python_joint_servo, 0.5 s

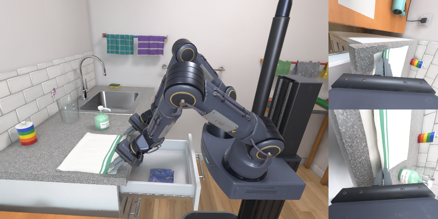R joints -36 57 -38 115 5 -28 103, 568 -154 935, 74 -3 -67, 67 -3 74, 3. L joints 2 53 16 111 40 -42 -143, 579 99 934, 74 -3 -67, 67 -3 74, 2. Torso joints 593. Base. Camera 392 715 1451, -3 -92 -39, -100 1 3
right.servo_j([-0.623, 0.990, -0.661, 2.010, 0.081, -0.484, 1.801])
right.gripper.move(0.003)
left.servo_j([0.028, 0.926, 0.275, 1.940, 0.696, -0.737, -2.503])
left.gripper.move(0.002)
torso.move(0.593)
base.move(0.000, 0.000, 0.000)

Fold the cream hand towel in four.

right.servo_j([-0.631, 0.980, -0.663, 2.030, 0.083, -0.489, 1.798])
right.gripper.move(0.015)
left.servo_j([0.026, 0.915, 0.276, 1.958, 0.698, -0.744, -2.498])
left.gripper.move(0.015)
